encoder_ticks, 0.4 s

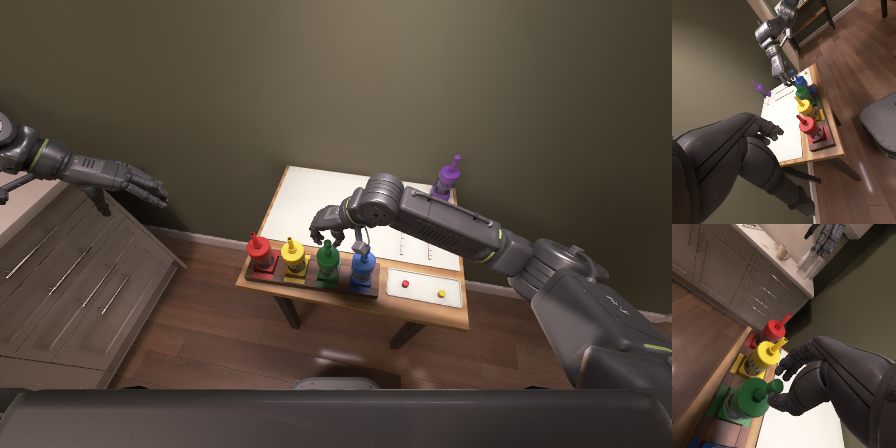R joints 48 30 -67 111 56 -64 2, 433 21 1046, -1 1 -100, 37 93 1, 22, tips 12 21 105, 20 55 105, 5 56 105, -8 36 47, -18 35 43. L joints -49 98 42 95 130 -68 -73, 437 391 1167, 0 1 -100, -26 97 0, 81, tips 13 10 103, 18 -89 104, 3 -90 105, -11 -90 102, -24 -88 86. Torso joints 898. Base. Head 0 55. Camera 126 2 1558, 57 0 -82, 0 -100 0
2598,2388,1288,3310,2683,1322,2071,22,12,21,105,20,55,105,5,56,105,-8,36,47,-18,35,43,1491,3163,2525,3134,3524,1273,1212,81,13,10,103,18,-89,104,3,-90,105,-11,-90,102,-24,-88,86,898,0,0,2048,2048,2674

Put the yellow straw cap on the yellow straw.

2579,2553,1344,3417,2778,1334,2017,33,13,16,105,20,62,105,5,62,105,-8,34,52,-17,33,49,1493,3162,2525,3137,3522,1273,1214,81,13,10,103,18,-89,104,3,-90,105,-11,-90,102,-24,-88,86,898,0,0,2048,2049,2674
